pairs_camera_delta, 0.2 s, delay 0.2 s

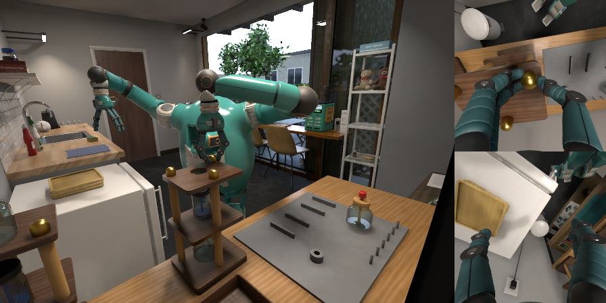R -550 -106 1013, 4 96 28, 95 5 -31, 126, tips 0 -75 146, 12 74 147, -12 74 147. L -47 19 714, 5 96 28, 90 -16 41, 18, tips 0 18 145, 12 -18 147, -12 -16 146. Base. Camera 1315, -5 -96 -28

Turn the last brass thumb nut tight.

R: position x=+0 y=+0 z=+0 | L: position x=+0 y=+0 z=+0 rotation rx=+0.4 ry=+9.8 rz=+3.0 grip=+1 thumb thumb_x=+0 thumb_y=+1 thumb_z=+0 index index_x=+0 index_y=+0 index_z=+0 middle middle_x=+0 middle_y=-2 middle_z=+0 | base forward=+0 left=+0 turn_left=+0.0
